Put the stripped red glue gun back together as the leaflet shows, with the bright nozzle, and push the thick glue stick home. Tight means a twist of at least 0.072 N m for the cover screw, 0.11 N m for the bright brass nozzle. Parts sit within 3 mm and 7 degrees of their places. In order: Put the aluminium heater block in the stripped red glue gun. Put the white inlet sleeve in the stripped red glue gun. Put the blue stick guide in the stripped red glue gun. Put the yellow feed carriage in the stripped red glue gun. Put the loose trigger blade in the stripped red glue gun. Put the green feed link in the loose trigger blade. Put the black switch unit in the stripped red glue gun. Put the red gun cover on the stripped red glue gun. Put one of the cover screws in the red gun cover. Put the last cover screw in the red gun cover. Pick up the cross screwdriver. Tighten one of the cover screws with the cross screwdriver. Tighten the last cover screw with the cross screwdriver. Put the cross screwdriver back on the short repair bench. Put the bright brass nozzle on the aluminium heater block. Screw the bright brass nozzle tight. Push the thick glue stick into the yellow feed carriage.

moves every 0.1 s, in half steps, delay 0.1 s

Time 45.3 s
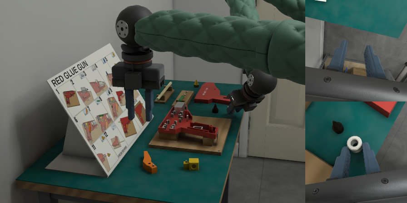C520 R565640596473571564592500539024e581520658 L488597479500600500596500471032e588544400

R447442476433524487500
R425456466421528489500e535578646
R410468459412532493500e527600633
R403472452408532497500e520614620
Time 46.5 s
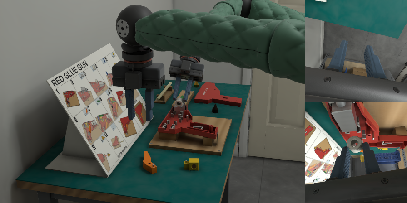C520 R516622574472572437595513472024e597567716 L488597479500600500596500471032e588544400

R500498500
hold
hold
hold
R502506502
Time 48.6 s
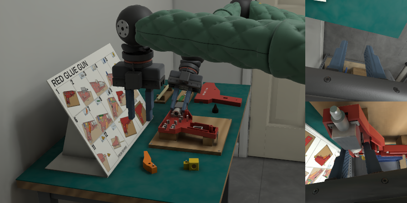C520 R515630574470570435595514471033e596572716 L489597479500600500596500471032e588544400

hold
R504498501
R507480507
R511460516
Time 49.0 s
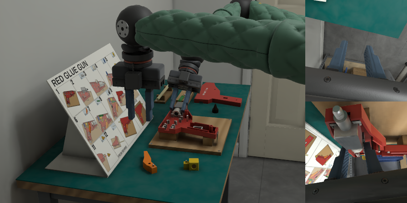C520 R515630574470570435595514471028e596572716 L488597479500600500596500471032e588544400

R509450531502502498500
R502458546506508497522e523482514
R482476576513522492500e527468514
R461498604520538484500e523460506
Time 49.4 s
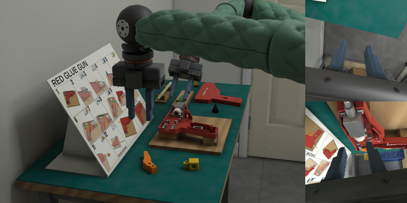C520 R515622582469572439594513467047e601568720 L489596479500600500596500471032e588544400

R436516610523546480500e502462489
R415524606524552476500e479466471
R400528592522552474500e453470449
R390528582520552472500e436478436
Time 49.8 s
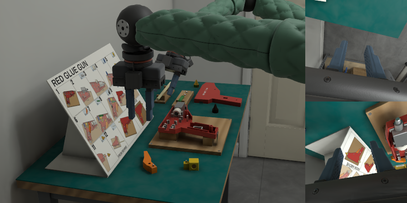C520 R500625604464586463579506439050e604560719 L489597479500600500596500471032e588544400

R388528572517552471500e424486424
R397530562515550471500e421498420
R422528544509534480500e434512436
R450524527505518491500
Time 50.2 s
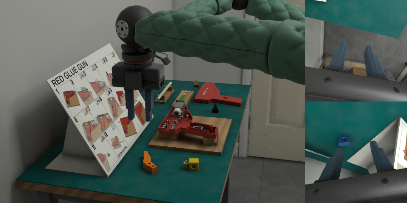C520 R478632618474595484554500416050e592555706 L488597479500600500596500471032e588544400

R476514514502508498500
hold
R500498500
hold
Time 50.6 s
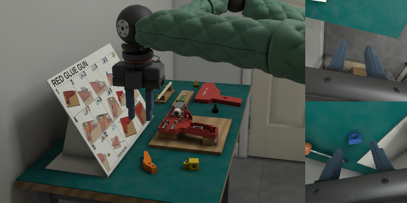C520 R473635620476596486549500413050e587557702 L489596479500600500596500471032e588544400

hold
hold
R503512504500506500486
R503526504500510500500
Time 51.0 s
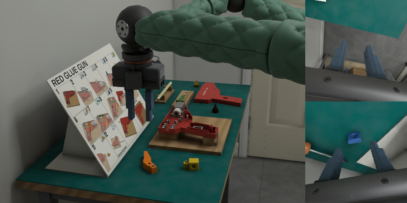C520 R473635620476596486549500413050e587557702 L488597479500600500596500471032e588544400

R503530504500508500500
R502526502
R504514501
R504504501
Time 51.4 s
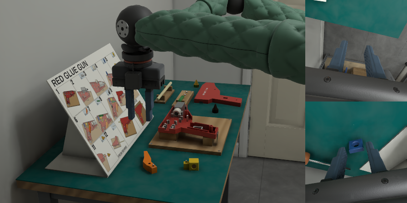C520 R473642620475596488545500411036e586559702 L488597479500600500596500471032e588544400

R502498502
hold
R500496502500500500478
R502496502
hold
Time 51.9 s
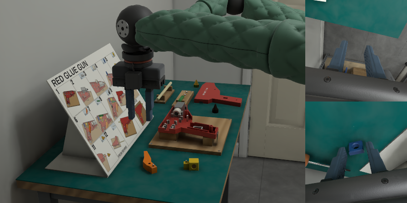C520 R473642620475596488545500411036e586559702 L489597479500600500596500471032e588544400

hold
hold
hold
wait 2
R502478502
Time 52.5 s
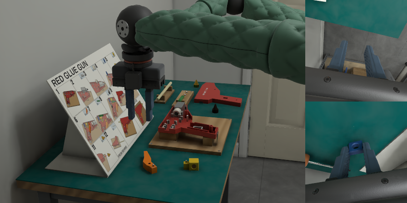C520 R473642620475596488545500411025e586559702 L488597479500600500596500471032e588544400

R504458499
R517450491500498500500
R535458482500494500500e503482495
R562462461500484500500
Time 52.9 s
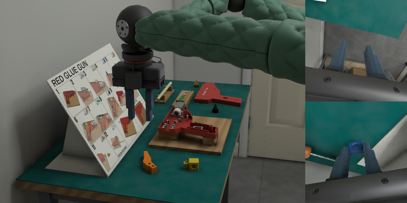C520 R475635619476596487546500411025e587557702 L489597479500600500596500471032e588544400

R585460439500472500500
R596464421500466500500
R591466414500464498500e496488490
R583470401500462498500e481488473
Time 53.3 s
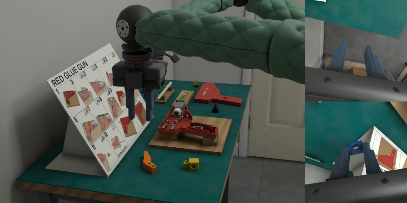C520 R494627603479596483565501424025e592550704 L489596479500600500596500471032e588544400

R568472389500462498500e469492461
R555476379500462498500e454498443
R540480376498462500500e446502432
R525484374498462500500
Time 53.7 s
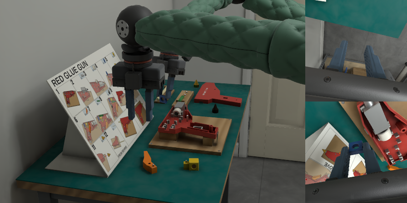C520 R505622582484596478581500442025e587547697 L488597479500600500596500471032e588544400

R515490372498462500500
R506502377500466500500
R498510395500472500500e441524413
R498518427498482500500e457524436
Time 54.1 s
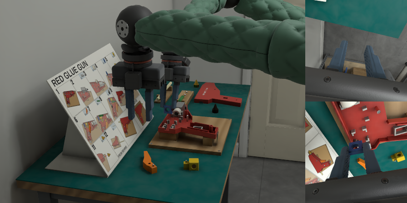C520 R507622555491596475594500465025e575549681 L488597479500600500596500471032e588544400

R499522458498492500500
R502514486
R502504498
hold
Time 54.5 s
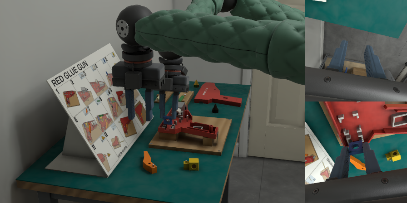C520 R507626547492596474596500471025e570551672 L488597479500600500596500471032e588544400

hold
R502498500
hold
R502498502
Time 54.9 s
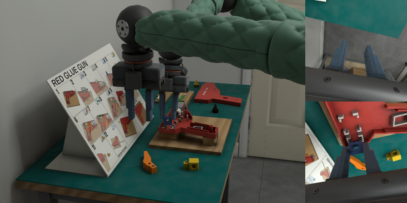C520 R506626546492596474596500470025e569551672 L489597479500600500596500471032e588544400

R503500504500498502500
R502502502
R502504502
R502506502
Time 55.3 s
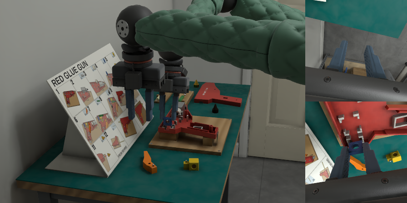C520 R506627547492596474596500471025e569552672 L489597479500600500596500471032e588544400

R502508502
R502508502
R502510502
R502514502
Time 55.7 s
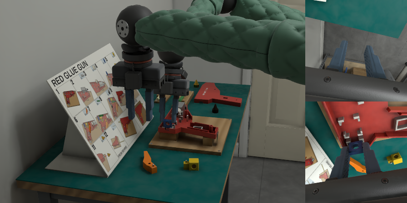C520 R506629547492596474596500471025e569553672 L489597479500600500596500471032e588544400

R502508502
R502502502
hold
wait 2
R502498502500500500510
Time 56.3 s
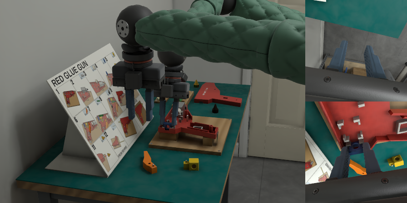C520 R506631547492596474596500471025e569554672 L489597479500600500596500471032e588544400

R502498502500500500506
hold
hold
R502486500
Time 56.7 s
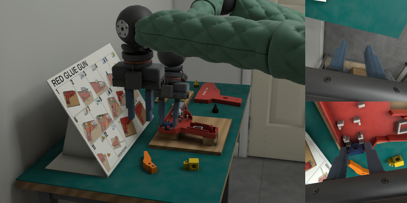C520 R506631547492596474596500471031e568554672 L488597479500600500596500471032e588544400

R502470500
R505460495502504500500
R509464484502512500500
R514476465506530497519
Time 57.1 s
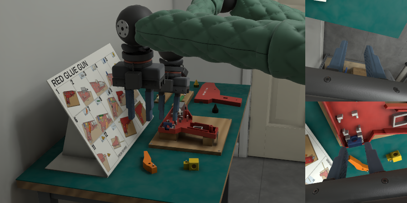C520 R507626546491596475595500469031e569552671 L489597479500600500596500471032e588544400

R523490445509552494500e488448417
R531500430513570492500e487438389
R535510421512582490500e486444370
R535518419512586488500e487460364
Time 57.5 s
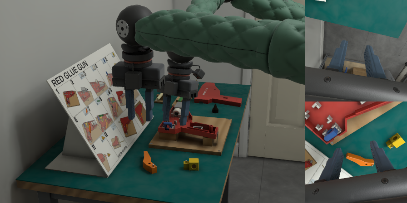C520 R512625533488598486575500433050e568540656 L489597479500600500596500471032e588544400

R537520419510586486500e487474364
R537522421508586485500e487490374
R538524425504584485500e489500386
R532528438502566487500
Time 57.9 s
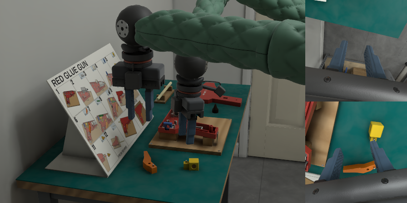C520 R519630516495600499520500402050e567531629 L488597479500600500596500471032e588544400

R521526458501540492500
R510518478499520496500
R507508493
R504502499
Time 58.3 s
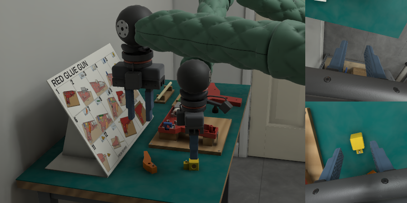C520 R523636507500600500493500400050e566532617 L488597479500600500596500471032e588544401

hold
R502496500500500500500
R502496500
hold
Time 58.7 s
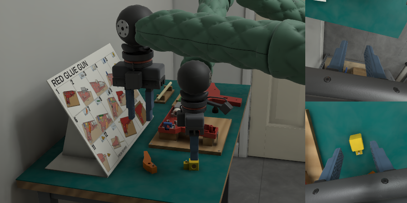C520 R523636507500600500493500400050e566532616 L489597479500600500596500471032e588544400

R502504502498500500486
R502518500
R502526500500502500500
R502528500
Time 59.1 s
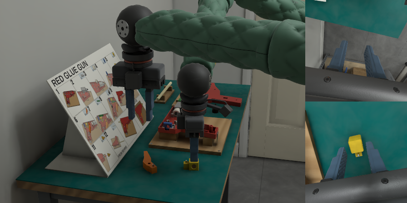C520 R523639507500600500493500400036e566533616 L489597479500600500596500471032e588544400

R502520502
R502510502
hold
hold
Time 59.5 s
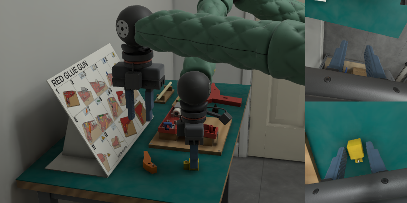C520 R523643507500600500492500400036e564535615 L488597479500600500596500471032e588544400

R502496502500500500477
hold
hold
hold
hold
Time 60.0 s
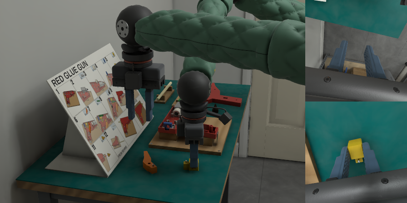C520 R523643507500600500492500400025e564535615 L488597479500600500596500471032e588544400

hold
R502478502
R503458504500496500500
R500450512500484500500
R496452523500468500500
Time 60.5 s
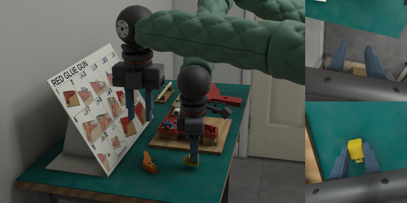C520 R523638507500600500495500400025e565534616 L488597479500600500596500471032e588544400

R492460536498444500500
R489468544500424500500e486530549
R488474551500412500500e484536551
R488476549500408500500
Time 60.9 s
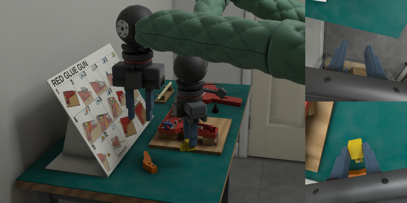C520 R520630514500600500538500408025e565535626 L488597479500600500596500471032e588544400

R489476553500406500500
R487478553500406500500
R487480555500408500500e490542550
R487482555500406500500e492540548
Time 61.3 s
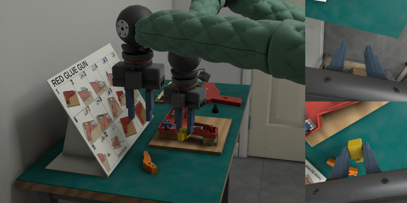C520 R517626525500600500588500453025e563541639 L489597479500600500596500471032e588544400

R489482553500408500500e493540544
R487484553500408500500e493542544
R487486555500406500500e495542543
R487486555500404500500e497540543
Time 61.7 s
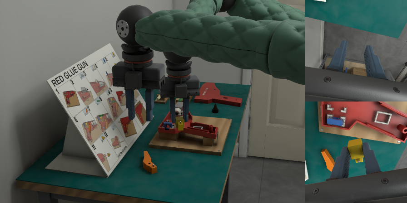C520 R514623536500600500598500518025e563548651 L489597479500600500596500471032e588544400

R487490555500406500500e497544541
R487494555500410500500e498542539
R489500553500410500500e498542535
R488508549500418500500e497542531
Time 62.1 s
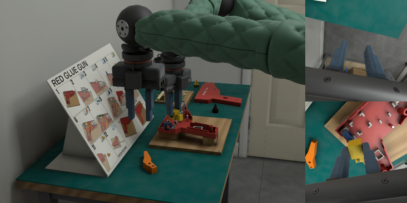C520 R511622548500600500565500576025e564554661 L488597479500600500596500471032e588544400

R492518536500440500500
R498524523500464500500
R500518510500482502500
R501506506500492502500
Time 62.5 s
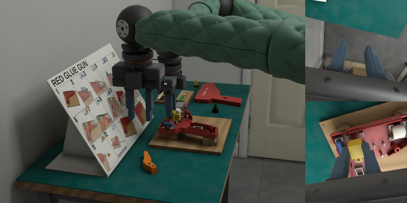C520 R509626555500600500531500595025e564561668 L488597479500600500596500471032e588544400

R502498502
hold
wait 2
R502500502500502500500
R500504502
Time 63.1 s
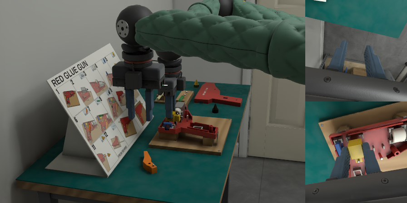C520 R509627555500600500529500596025e564561668 L488597479500600500596500471032e588544400

R500506502
R502506502
R504508501
R502508502
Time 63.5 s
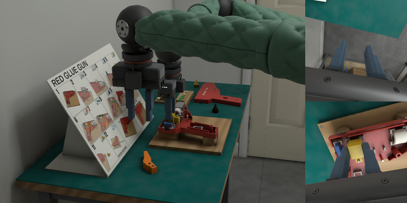C520 R509628555500600500530500595025e564562668 L488597479500600500596500471032e588544400

R502510502
R502512502
R502510502
hold
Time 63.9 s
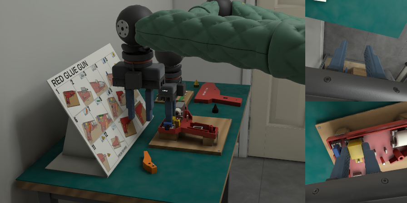C520 R509631555500600500530500595025e564564669 L488597479500600500596500471032e588544400

hold
hold
R502502502500500500510
R502502502500500500505
hold
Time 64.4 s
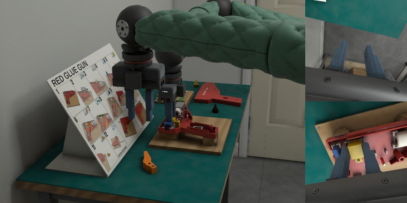C520 R509632555500600500530500595028e564564668 L489597479500600500596500471032e588544400

hold
R502496502
hold
R502484502
R502466502
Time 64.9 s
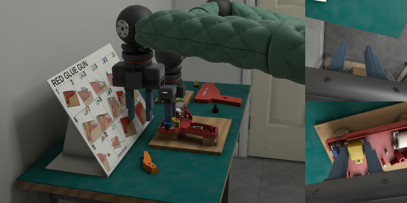C520 R509632555500600500530500595030e564564668 L488597479500600500596500471032e588544400

R498456490500504498500
R493462473499512496500e487490460
R484478442497524492515e474502431
R472496407492542487500e464516407
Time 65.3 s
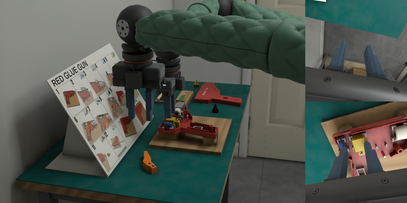C520 R508625552501600500533500594030e563561665 L489596479500600500596500471032e588544400

R464512384489554484500
R460520373487560482500
R462526375485562484500
R463532378484560487500
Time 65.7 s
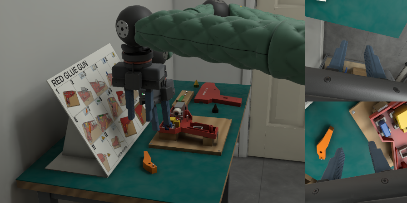C520 R500627529511599491565500576045e556565645 L488597479500600500596500471032e588544400

R469532400484548491500e479548414
R478534433489532496500
R488524466494516499500
R498514486496506501500
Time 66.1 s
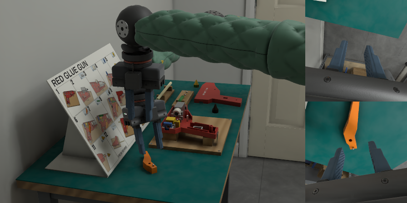C520 R493634508514596477587499550045e552572629 L488597479500600500596500471032e588544400

hold
hold
hold
hold
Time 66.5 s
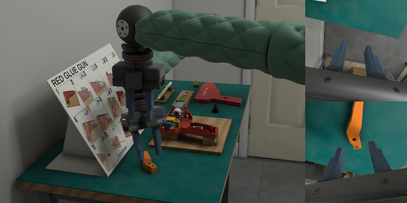C520 R493637506513596475588500547045e552574628 L489596479500600500596500471032e588544400

R500510502500502500487
R500524502
R500528502500502500500
R500522502
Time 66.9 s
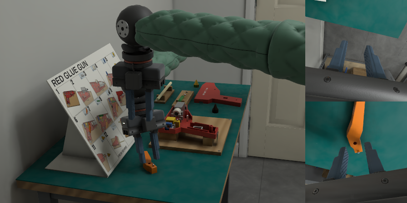C520 R493640506513596475588500547032e551576628 L489597479500600500596500471032e588544400

R502512502
R502504502
hold
R502498502500500500478
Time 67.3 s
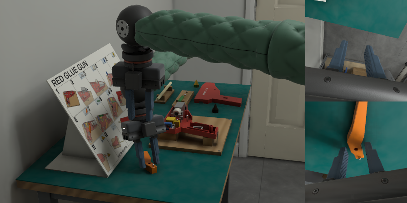C520 R492643506513596475589500546032e551578628 L489597479500600500596500471032e588544400

hold
hold
hold
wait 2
R502474502
